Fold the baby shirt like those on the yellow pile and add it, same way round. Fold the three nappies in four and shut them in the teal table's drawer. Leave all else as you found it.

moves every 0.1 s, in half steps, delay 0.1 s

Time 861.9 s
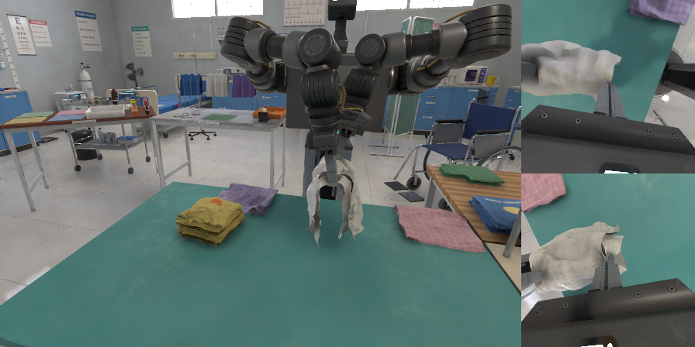C522 R544569414521598501471507405002e488491459 L554569448476597492528514595002e626488433

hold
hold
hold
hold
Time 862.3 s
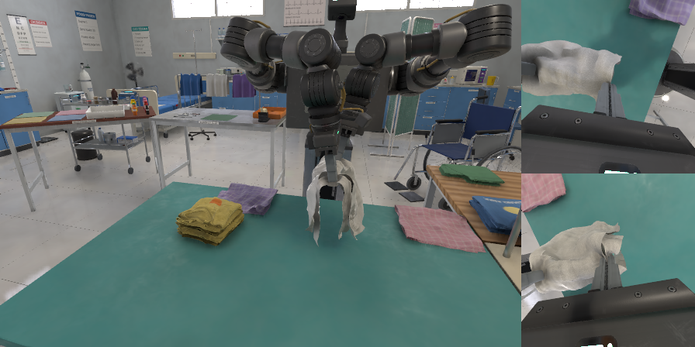C522 R544569414521598501471507405002e488491459 L554569448476597492528514595002e626488433

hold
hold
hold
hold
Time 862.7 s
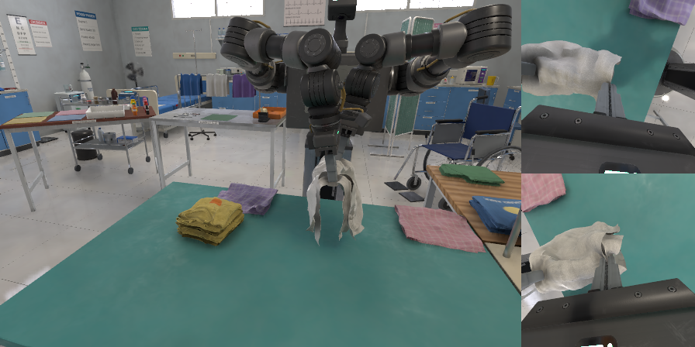C522 R544569414521598501471507405002e488491459 L554569448476597492528514595002e626488433

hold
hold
R496498499501504498500 L501498498497504497500
R491496498501508498500 L502496493495508495500
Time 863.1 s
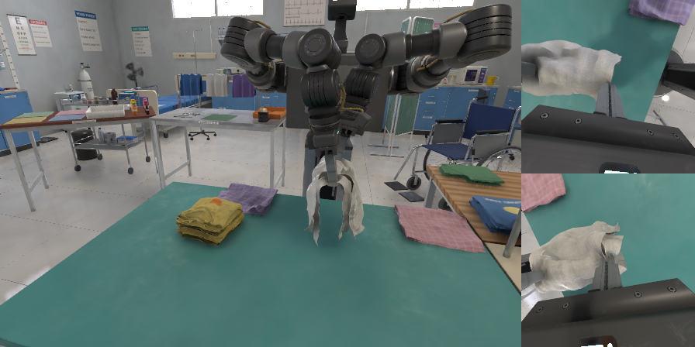C522 R544569414521598501471507405002e488491459 L554569448476597492528514595002e626488433

R484496496501512498500 L503496487492512494500
R482494494501516498500 L502494483492514492500
R478494493503520497500 L503494479491518490500
R475494492503522497500 L502494475489520490500e485468514
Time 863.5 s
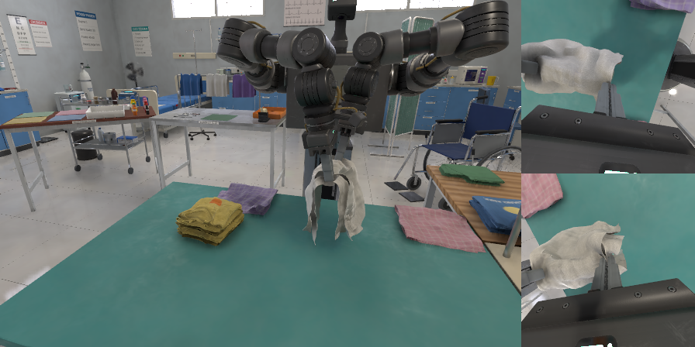C522 R541568413523597500463509408002e486491460 L555568446480597490536517592002e625486434

R473494490503522497500 L503494472487524489500e484458518
R471494491503524497500 L502494468487526489500e484460518
R468492489503526497500 L502492467487528489500
R468494487503528497500 L501494465487528489500
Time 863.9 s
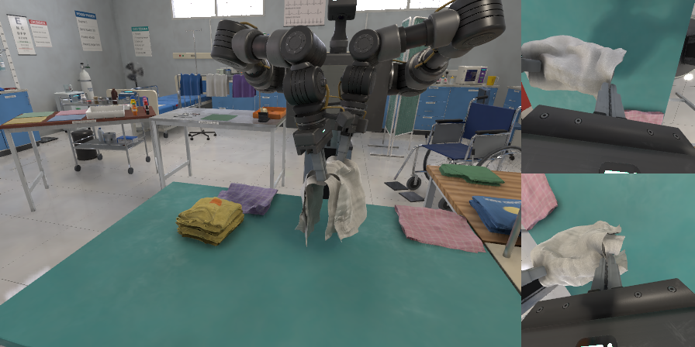C522 R536567411525597499450512414002e481492460 L555567441485598485551521583002e622480437

R469494485505530497500 L501494463486528487500
R470494487505530495500 L500496461488530486500
R468494487505530495500 L498494461488530486500
R466496486503530497500 L498494459487532489500
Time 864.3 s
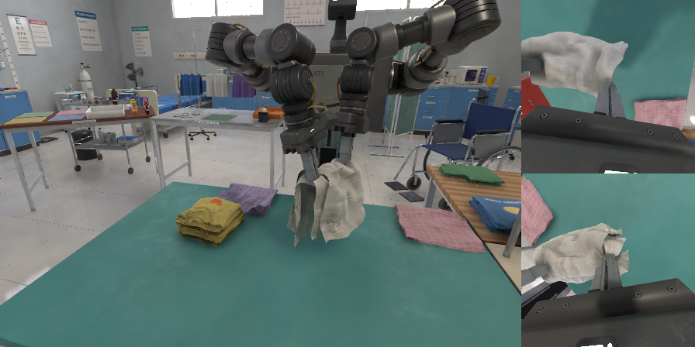C522 R530566408527596497435516426002e477493461 L555566433490597480568522570002e619478438

R469496485503530497500 L496494460487532489500
R472496486504530499500 L497496457489530490500
R474498486504530499500e489490507 L496498460489530490500
R476498486504530499500e490486509 L492498459490530492500
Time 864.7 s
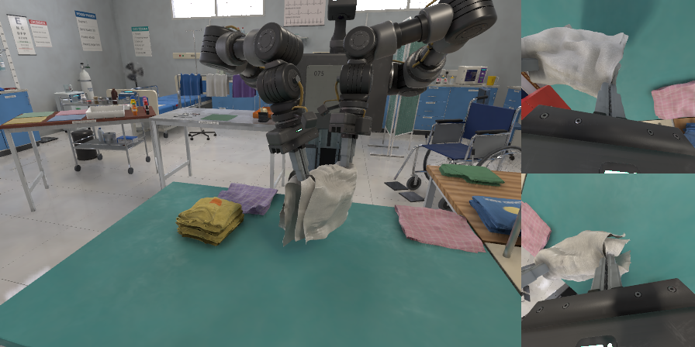C522 R524565406528596494422519440002e473495463 L555565426492596475582521554002e617477439

R475498484501530498500e489490507 L489500455490532494500
R475500484500530498500 L486500452491532496500
R472502480498532499500 L484502444491534496500
R474504478496536499500 L482504436489538499500
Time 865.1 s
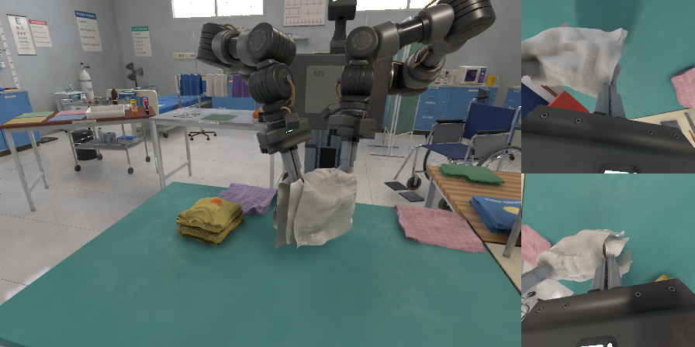C522 R520565403527596489412520457002e471493464 L552565417490595471592520534002e616477439

R475504475494538500500 L480506429490540501500
R473506476489540499500 L481506426488542501500
R475506475487538499500 L481506424488540503500
R476508477485538498500 L479506425486540503500
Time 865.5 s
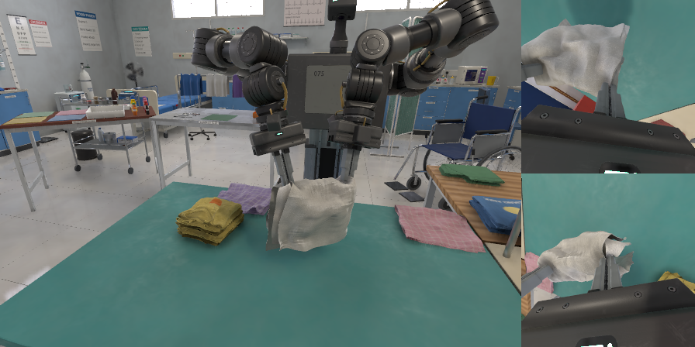C522 R515566398524595478404519479002e467496465 L549567404483593468597521508002e617480438

R476508477484538496500 L478506427485540506500
R478508477482536494500 L480508431485538506500
R478508479482532494500 L483510434485536506500
R482510484483528496500 L486508444484530504500
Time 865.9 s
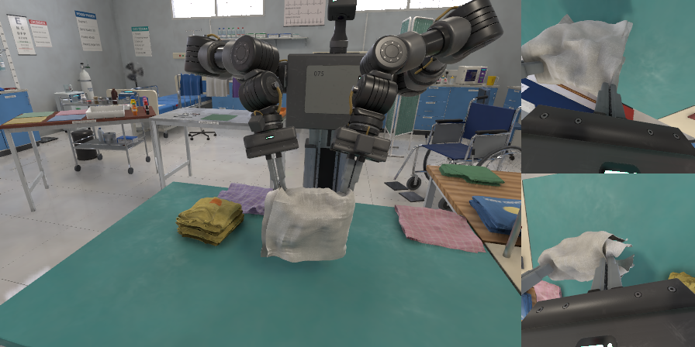C522 R510568394520591464402521500002e461500467 L545568391472590466596523482002e619485435

R489506490487518497500 L491506465488520503500
L494502485
hold
hold
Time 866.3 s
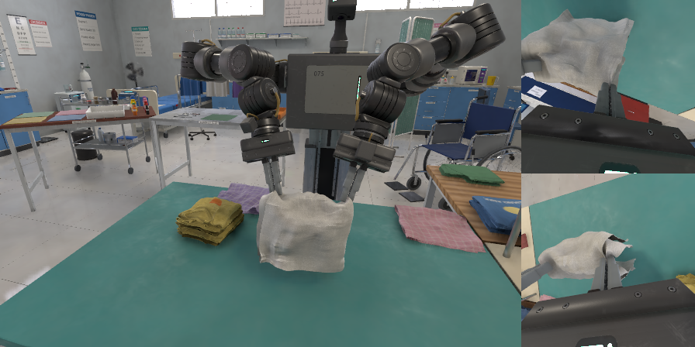C522 R508569392517588455403523509002e457503469 L543569384466587464592523470002e620488434

hold
R500500500
hold
R498500499498502500500 L500500498498502500500
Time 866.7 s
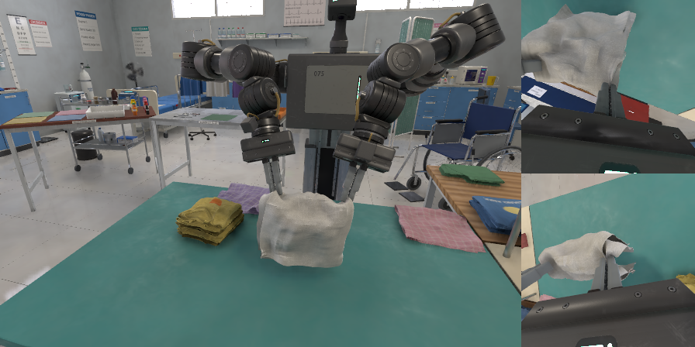C522 R508569392517588455403523508002e457503469 L543569384466587464592523470002e620488434

R495504495492506500500 L497504486495508503500
R492508494487512499500 L495508479491514504500
R492512494484512500500 L495512479489514505500
R496514501484508502500 L498514490487510505500
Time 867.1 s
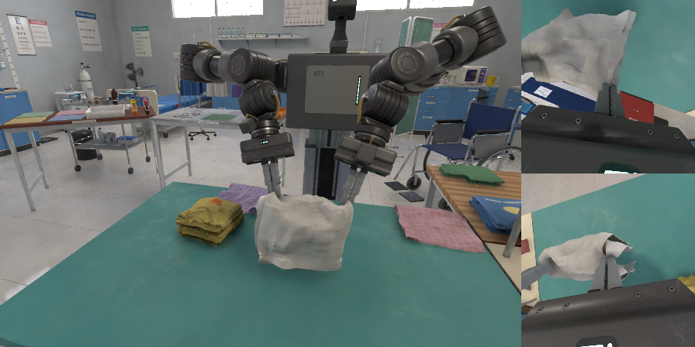C522 R508570391515585450404523512002e456504469 L543570382463585463590524464002e621490434

R501516512484504502500 L500514508485506508500
R504516524484500502500 L504516524485504508500
R507518535484500502500 L509520535485502508500
R509522543484498502500 L511524543487500505500
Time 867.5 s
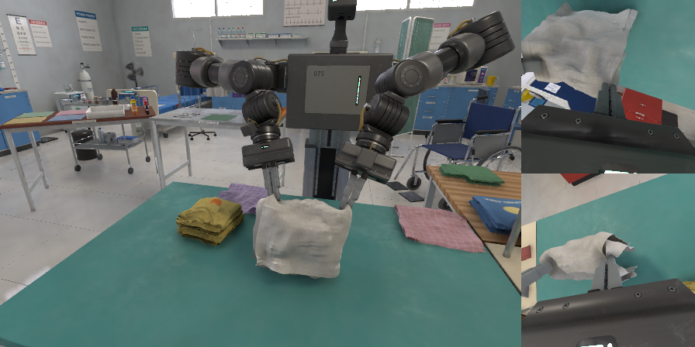C522 R508573393512580441403523511002e452508471 L543573383458580457588524458002e625492432

R512526548484498502500 L512526547487500505500e520506497
R513528550486496501500 L511526551487500505500
R513528550488498501500 L513526550487502505500
R514528548488498501500 L512528548487502505500
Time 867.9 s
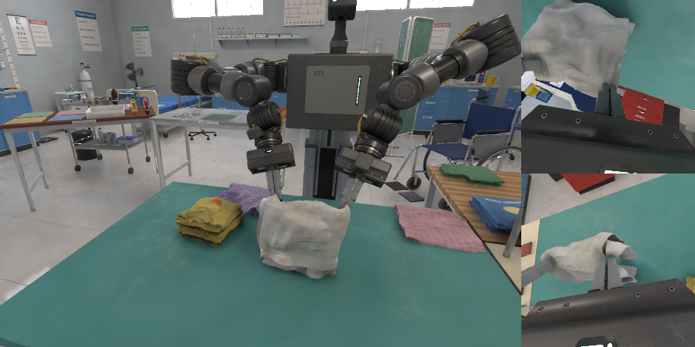C522 R510578402512574434403523508002e447513475 L545578392455574450587523456002e629494432

R513530544488498501500 L513530544489502505500
R512532540488496501500e485530512 L512534540489502507500
R510534539488496501500 L512534538491504506500
R510536539490496501500 L512536538491504506500
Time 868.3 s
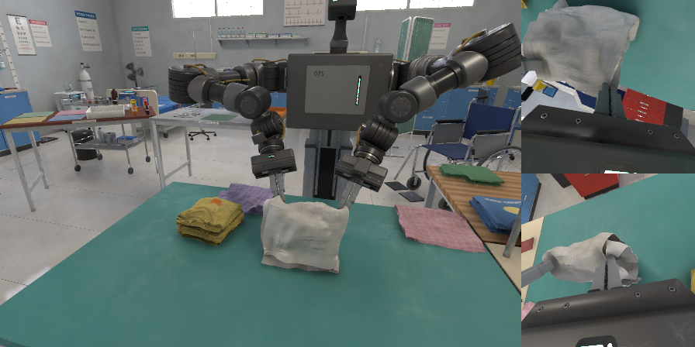C522 R512584410513569428403523504002e444519477 L547584400452568445585523453002e632498430

R512540538489496499500 L510538539491504506500
R512540538489496499500 L510540539491504506500e525562492
R511538536489496499500 L511538536491504506500e531568492
R509536537489496499500 L511536536491504506500e534568496
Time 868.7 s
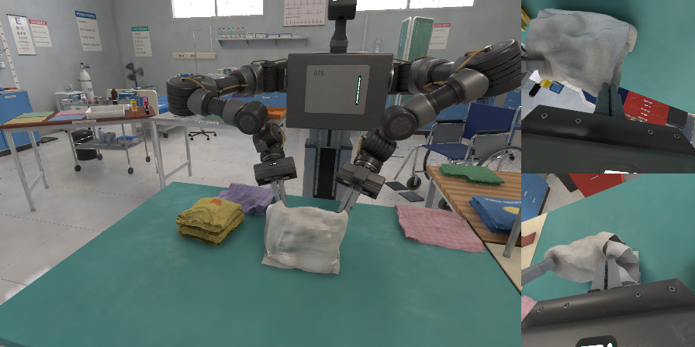C522 R514591418515563424403523500002e441528480 L549591407448563443583524450002e636506429

R512534538491496498500 L511534536493504506500
R510532541491496498500 L510532539493504506500
R512530540493496498500 L508532541495504505500e534568504
R513532542493496498500e486576551 L511532543495504505500e544582512
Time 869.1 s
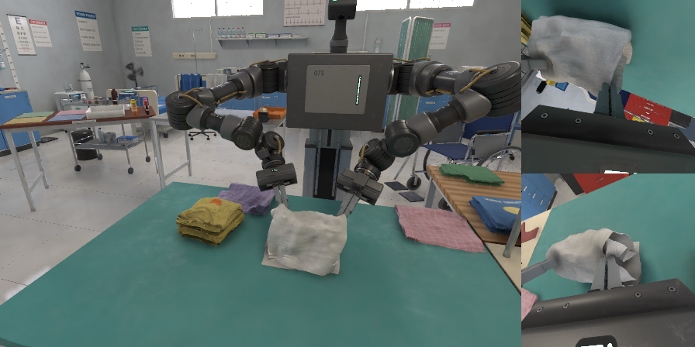C522 R516597425518559421403524497002e437539487 L551597414444559441581524447002e641518428

R517530541492496500500 L513532544495504505500e549592514
R515530542492496500500 L515530542493504506500e549596521
R512526538 L514528540e546596526
R508522533493498498500 L511522534495504503500e538588528
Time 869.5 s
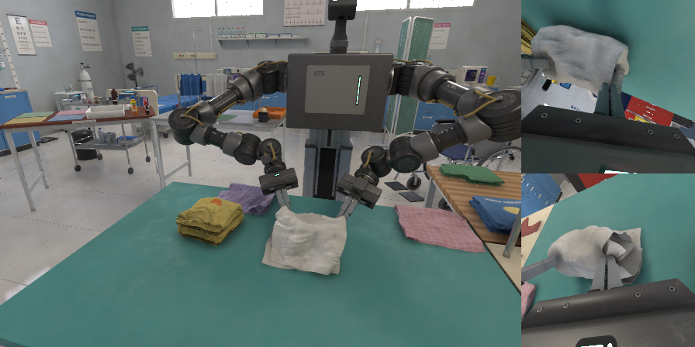C522 R519603433520556420403524493002e435555497 L553603422441556441579525444002e649534431

R508516525 L508516525e524566523
R506512517496498499500 L506512517497502503500e512542515
Le504520507
R500502502
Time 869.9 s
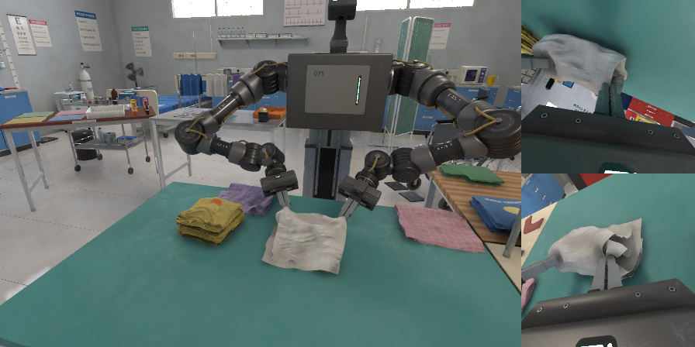C522 R520606437521554418404525492002e437567505 L555606427440553441578525443002e654546435

hold
hold
hold
hold
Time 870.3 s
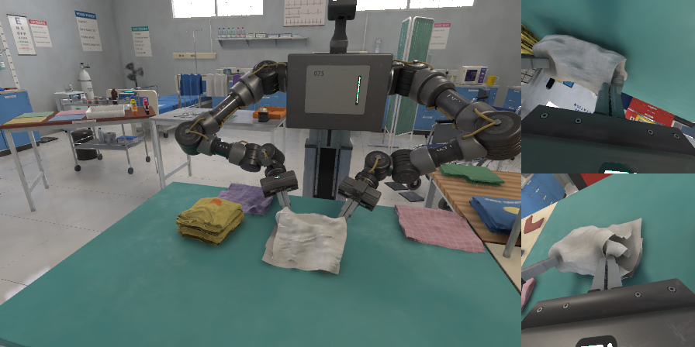C522 R520607437521554418404525491002e437568506 L555607427440553441578525443002e654547435

hold
R503502505 L503504505e508512506
R507506511 L507508513e516524513
R513512519502500500500 L513512519502502500500e524540521
R516514523 L514514523e524540523
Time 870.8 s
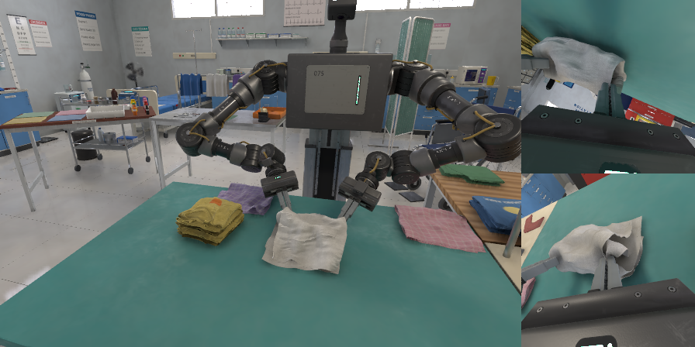C522 R521607439521554418404525491002e438569507 L556608428440554441578525443002e655549436

R517518527502500500500 L517518525502502501500
R517520527502498500500 L517518527502500501500
R517520527501498498500e518532514 L517518527502500501500
R516518523e517530512 L517516525502500500500
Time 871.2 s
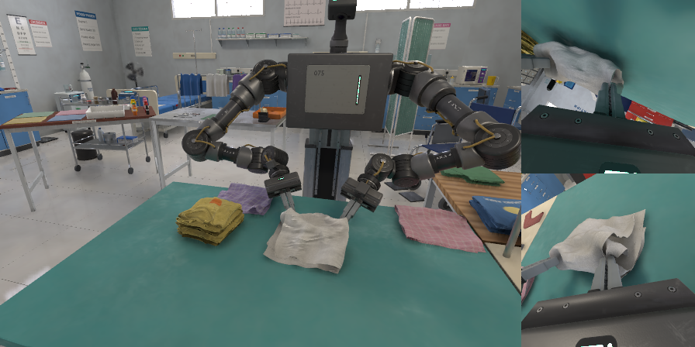C522 R524611443522555419404526491002e442576510 L559611433439554442578526443002e659556440

R513514519502500500500e517526512 L515514519502502500500
R510510514502500500500e514520513 L510510514
L504506509502500500500
hold
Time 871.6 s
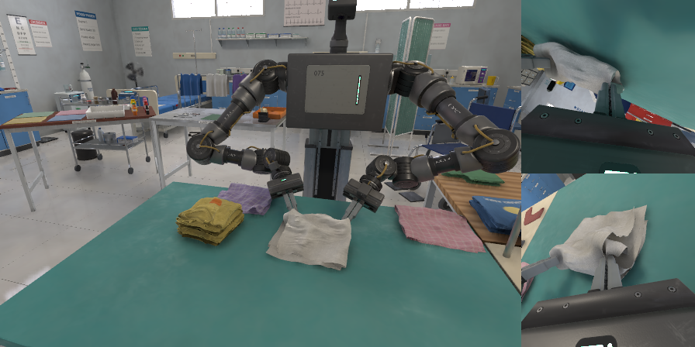C522 R526613447523555420404527491002e445581513 L561613437439555443577527442002e662560443

hold
L500500500
R500500502
R500500502
hold
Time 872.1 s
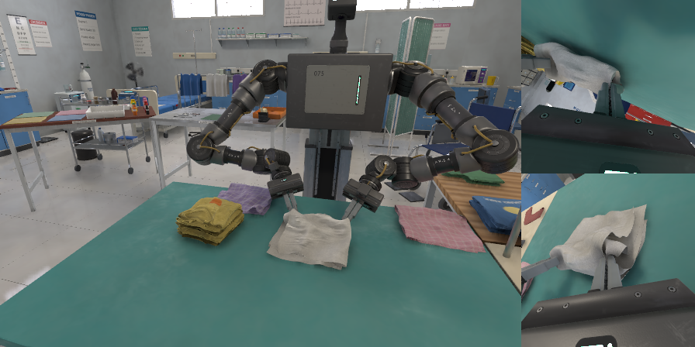C522 R526613447523555420404527491002e445581513 L561613437439555443578527443002e662561443

hold
B496500500
B485500500
B470500500
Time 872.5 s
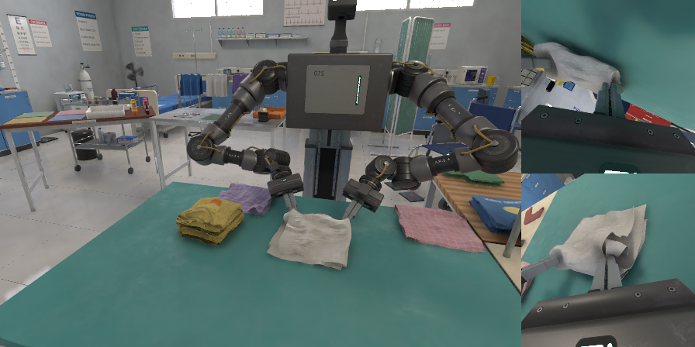C522 R526613447523555420404527491002e445581513 L561614437439556443578527443002e662561444

B455500500
L502494508 B445500500
B438500500
B438500500
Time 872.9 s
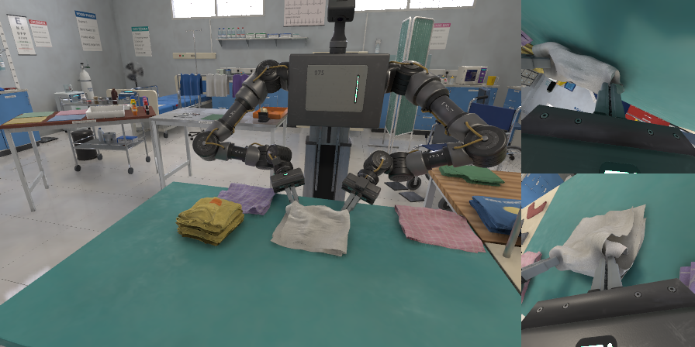C522 R530613463523555420404527491002e448581529 L565613453439556443578527443002e665561459

B441500500
B449500500
B459500500
B475500500
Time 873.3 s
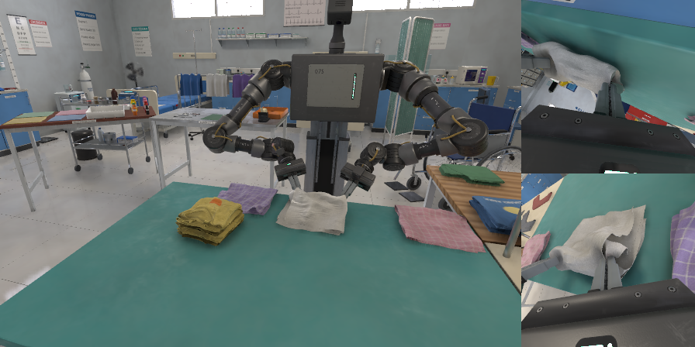C522 R534613487523555420404527491002e453581553 L569613477439555443578527443002e670561483

B489500500
hold
hold
hold
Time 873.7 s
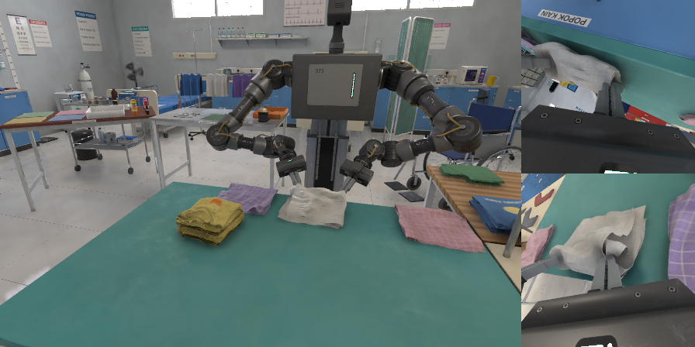C522 R536613494523555420404527491002e454581560 L571613483439555443578527443002e671561490

hold
hold
hold
R500500498500500500510 L500500498500500500510
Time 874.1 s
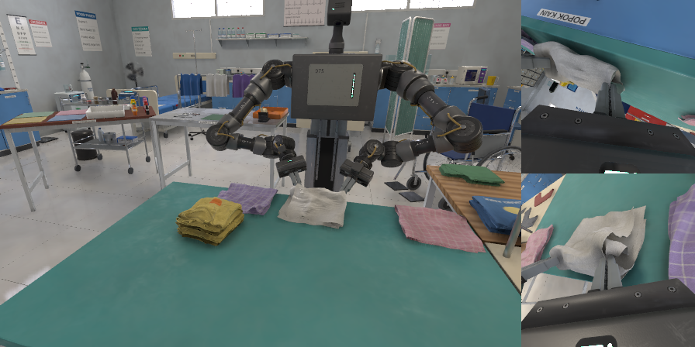C522 R536613494523555420404527491002e454581559 L571613483439555443578527443002e671561490

R500500500500500500504 L500500500500500500505
R500500502500500500506 L500500502500500500507
hold
L502500501500500500507
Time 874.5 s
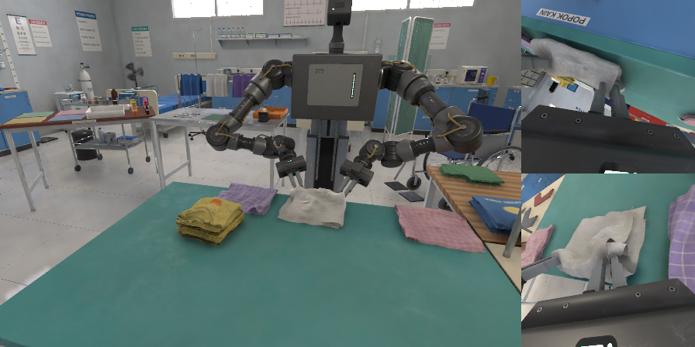C522 R535613493523555420404527491008e454581559 L571613483439555443578527443005e671561490

R500500498500500500505
R500500500500500500511 L502500501500502500505
R498500500 L502500501
R497500503502500500505 L502500501502500500506
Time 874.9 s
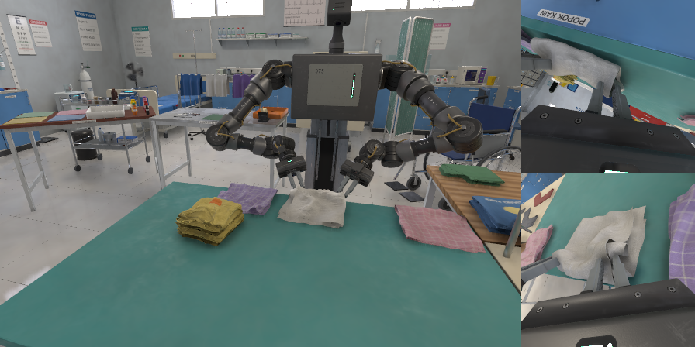C522 R535613493523555420404527491017e454581559 L571613483439556444577527443017e671561490

R497500503 L505500503
R495500505504500499503 L507500502504500499503
R496500507504500499500 L509500502504500499500
R496498507506500499500 L509498502504500499500
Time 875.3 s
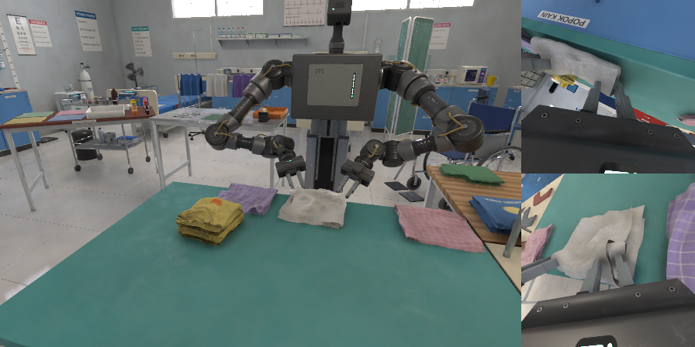C522 R535614494523556421404527491025e453580559 L572614484439556444577527443026e672560490

R496498509505500497500 L510498506506500499500
R492492510505500497500 L512494505506500499500e514482497
R491490515507500496500 L512488507508500498500e515472492
R492484517508500498503 L515486511508500498500
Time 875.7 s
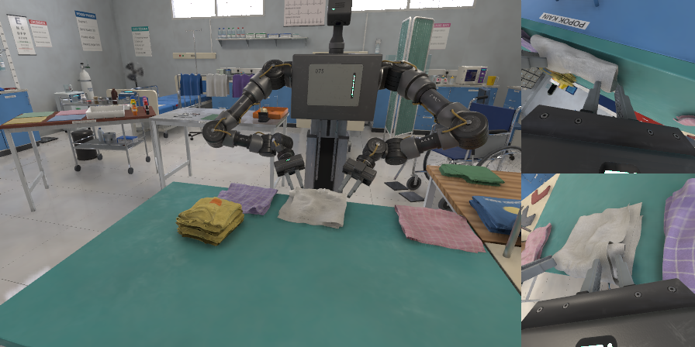C522 R534613495524559423405529492025e450577558 L574613484439559446578529444026e674556488

R492480518510500498500 L516478513510500498500
R493476520510500498500 L518478514510502498503e508442482
R494474518511498495500 L515474511512502497500e500430477
R496478516512498497500 L515480509512500497500e492428475
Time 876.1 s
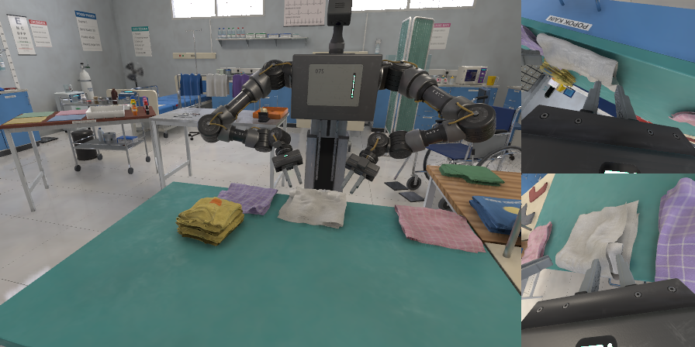C522 R532609498525562426405531494028e445569555 L576609486440562450578531445026e676549486

R500478510512498497500 L512478505512498497500e480420470
R498482509512498499500e513346389 L511482501514498497500e467412469
R501480506513494503500e544318373 L508480498517494496500e455406468
R490482500513492509500e576292369 L507480494522490497500e448400472
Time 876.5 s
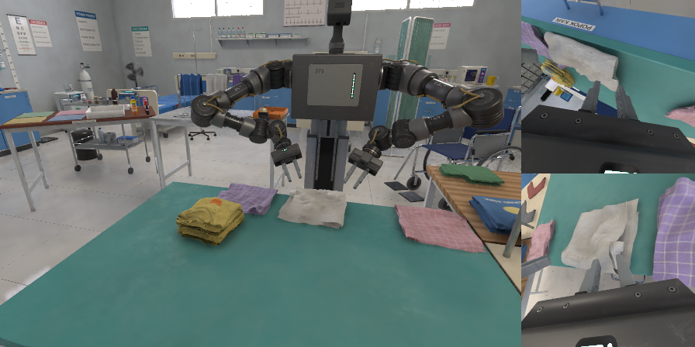C522 R532605501528566431406534495028e443546539 L579605487441567454579533448029e674535481

R484482496514488515500e604288381 L504480493526486498500e443402479
R482482492515486519500e610310411 L505482488528482497500e444406483
R485478491516484523500e603344441 L503480489532476496500e450418488
R488480493516482523500e586378464 L501480487532472496500e455432495
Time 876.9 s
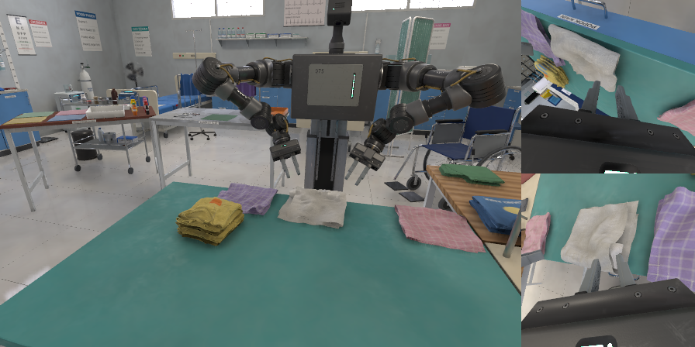C522 R530602500527573438404527491028e457511520 L580602486445574460583539460029e665518477

R489480490514480523500e564404482 L501478487532470496500e460436498
R491482490514478523500e542426496 L501480487530470495500
R493482489514476521500e522448505 L501482487530470495500
R493484489513478519500e508464508 L499484488528470495500
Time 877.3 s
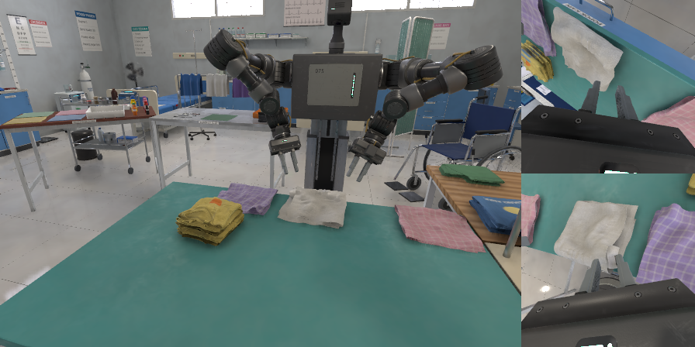C522 R528598498523582448403515481028e469493516 L580598484454582467589543484029e658506477

R496484491513480517500e498478509 L499484490524472496500
R496486491510482516500e494490508 L498486492520476497500
R498490492509484512500e493496506 L498490492516482496500
R499492494506488509500e493500504 L498492492512486497500
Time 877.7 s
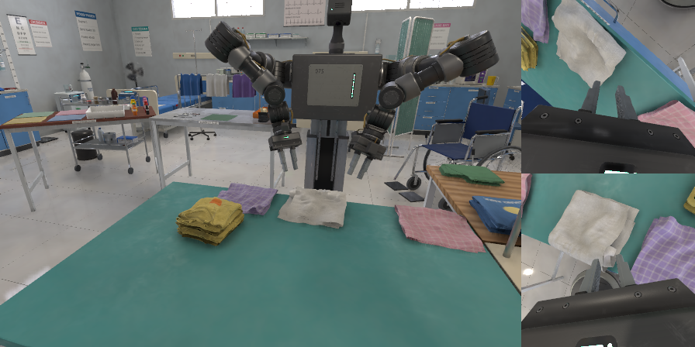C522 R527595496519589458405505468028e469488518 L580595482462588473591541507029e653497477

Re496500501 L499496496508492498500
hold
R500500500
hold
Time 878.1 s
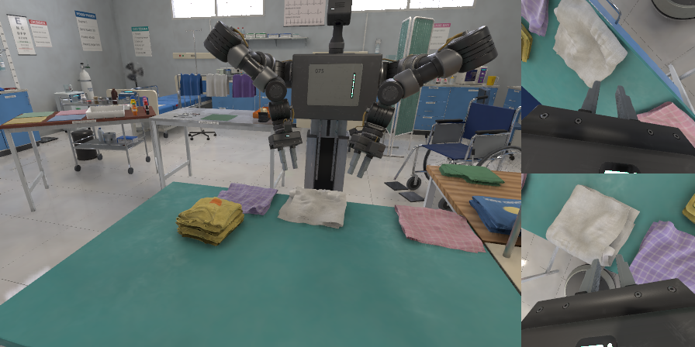C522 R527594496518590461407503463028e468488518 L580594481465590476591540515029e652495478

hold
R504500499500494502500 L498500500504494499500
R508502500503488505500e499512496 L497502503508488500500
R512502499504480507500e497516497 L495502503513480501500
R512504499504478509500e495526495 L495504503517478502500
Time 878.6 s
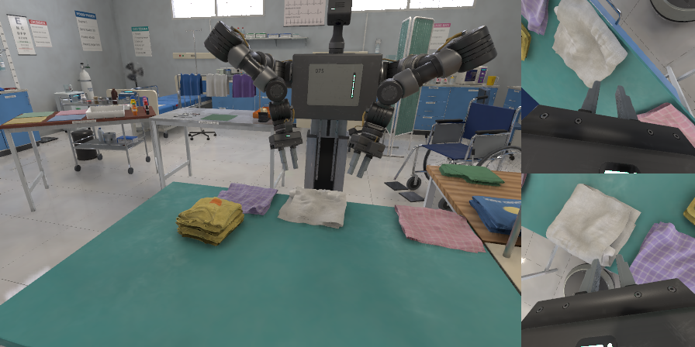C522 R527594495518591462408502460028e468488518 L579594481466591477590539519029e651495478

R514506499507474511500e496528493 L495504503519474501500
R518506499507472511500e500530490 L493506504521472501500
R520506497507468511500e507522488 L493508504522468499500
R520508499507468511500e517508487 L491508506522466499500
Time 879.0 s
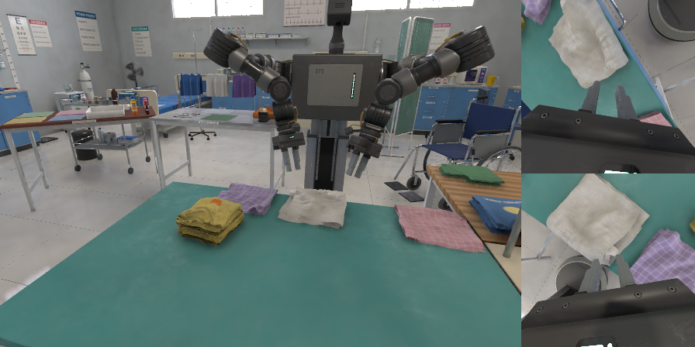C522 R530595495518593469416498446028e467493517 L578595481468593482585537537029e649495478

R520510499507466511500e523502486 L491508506522464497500
R522510499508466508500e525504485 L491510506522464497500
R522510499508464508500e523502486 L493510504524464496500
R522512499508464508500 L491512506524464496500
